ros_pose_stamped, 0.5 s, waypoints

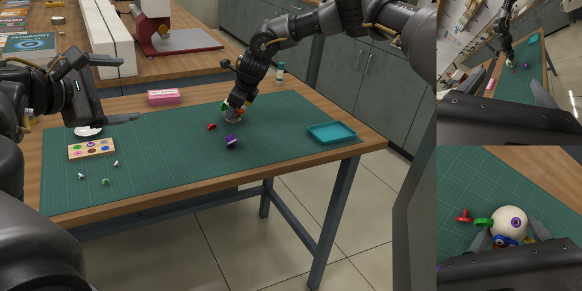R 550 -690 46, 37 -33 -87, -9 -94 32, 74. L 607 -235 285, -26 -92 -30, -52 39 -76, 96. Camera 227 228 552, 31 -77 -56, -92 -39 2
right_pose: {position: {x: 0.5499, y: -0.6904, z: 0.0459}, orientation: {x: 0.967, y: -0.011, z: 0.192, w: 0.167}}
right_gripper: {position: 0.0737}
left_pose: {position: {x: 0.6074, y: -0.2349, z: 0.2848}, orientation: {x: 0.148, y: -0.791, z: 0.531, w: 0.265}}
left_gripper: {position: 0.0958}

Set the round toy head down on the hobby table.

right_pose: {position: {x: 0.5490, y: -0.6899, z: 0.0472}, orientation: {x: 0.967, y: -0.011, z: 0.191, w: 0.167}}
right_gripper: {position: 0.0944}
left_pose: {position: {x: 0.6075, y: -0.2351, z: 0.2847}, orientation: {x: 0.148, y: -0.791, z: 0.531, w: 0.265}}
